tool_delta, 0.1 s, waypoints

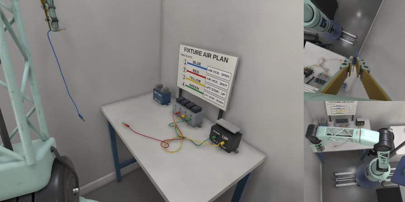R -436 61 820, 1 100 0, -74 0 67, 13. Camera 1485, 0 48 88, 100 0 0

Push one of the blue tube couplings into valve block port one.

R500500500500500500494
